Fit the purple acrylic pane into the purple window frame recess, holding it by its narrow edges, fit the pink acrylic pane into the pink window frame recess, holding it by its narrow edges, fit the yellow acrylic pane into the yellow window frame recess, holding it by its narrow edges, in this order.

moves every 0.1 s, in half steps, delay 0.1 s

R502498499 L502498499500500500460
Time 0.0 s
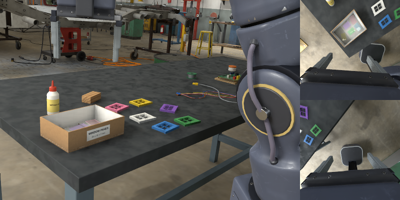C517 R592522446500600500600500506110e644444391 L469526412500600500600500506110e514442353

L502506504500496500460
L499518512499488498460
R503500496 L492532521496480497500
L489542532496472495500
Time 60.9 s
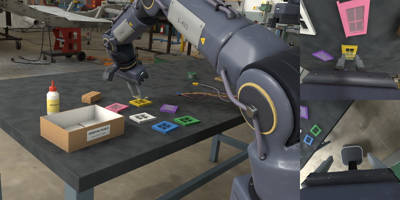C517 R592522446500600500600500506110e645444391 L497572505532585541427494569029e509490415

hold
L504500498
hold
hold
L501500497501500502500
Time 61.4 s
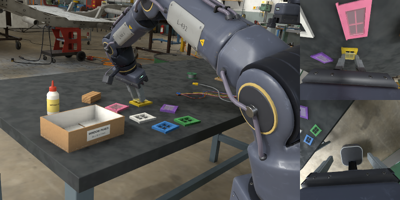C517 R592522446500600500600500506110e645444391 L497573505532585541427494568029e509490416

L501502497
hold
L504500498
hold
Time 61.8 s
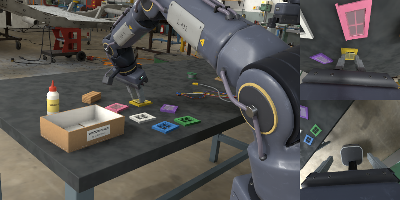C517 R592522446500600500600500506110e645444391 L497574505531585542427493568029e509490416

L505498496
L505498496499500498500
L504498498498500496500
L502500499497500493500
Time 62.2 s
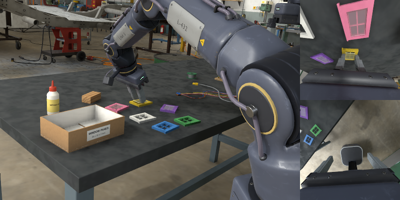C517 R592522446500600500600500506110e645444391 L497574504532585541427495569029e509491416

L503500496496500491500
L502500499
L502498499501500497500
L504498498503500496500
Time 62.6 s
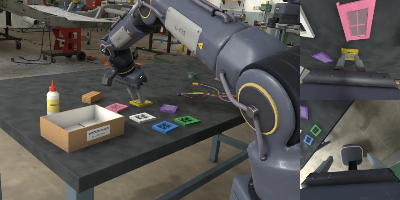C517 R592522446500600500600500506110e645444391 L498575505536584539427499569029e507494416

L502498499505500496500
L502498499505500496500
hold
L502498499502500499500
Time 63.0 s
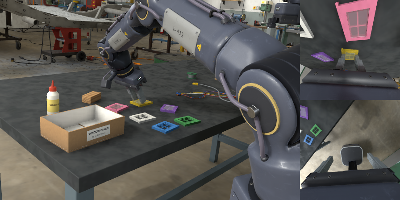C517 R592522446500600500600500506110e645444391 L498575505539582542427500569029e506494415

hold
L501498497
hold
L503498496500500500510
L503498496500500500508
hold
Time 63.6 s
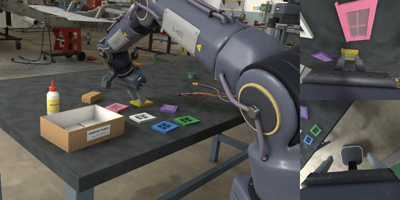C517 R592522446500600500600500506110e645444391 L498575505539582542427500569029e506494415

hold
hold
hold
hold
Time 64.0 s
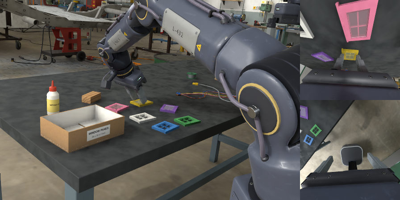C517 R592522446500600500600500506110e644444391 L498575505539582542427500569037e506494415

hold
L502478499
L501456497500500500514
L503434492
L507420483500500500528
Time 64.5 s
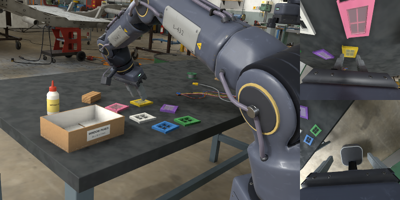C517 R592522446500600500600500506110e645444391 L497569504539582542427500569037e506489414

L513414467
L519420451500500500525
L522432443
L520450444500500500503
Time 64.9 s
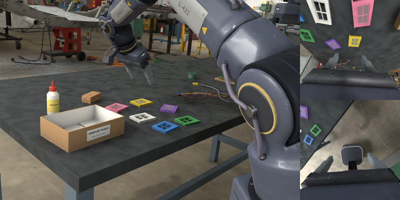C517 R592522446500600500600500506110e644444391 L500551497539582542427499568076e509471404

L517466456
L512476470
L506488484
hold
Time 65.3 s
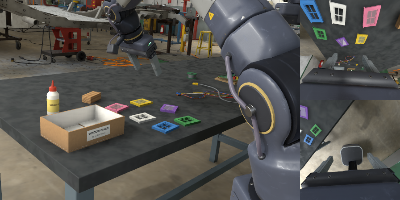C517 R592522446500600500600500506110e644444391 L503545488539582543427499568079e510464398

hold
hold
hold
hold
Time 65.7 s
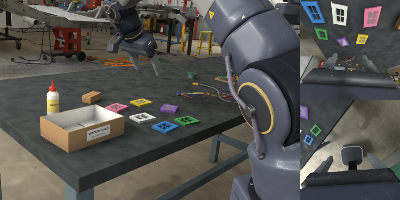C517 R592522446500600500600500506110e644444391 L503545488539582542427500568079e510464398

hold
hold
hold
hold
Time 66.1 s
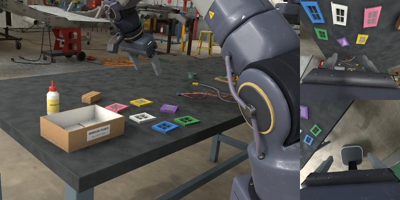C517 R592522446500600500600500506110e644444391 L503545488539582542427500568079e510464398

hold
hold
hold
hold
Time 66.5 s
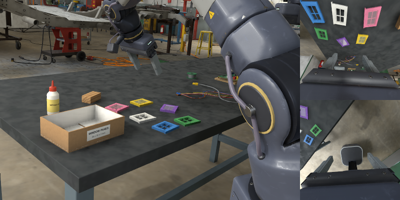C517 R592522446500600500600500506110e644444391 L503545488539582542427500568079e510464398

done
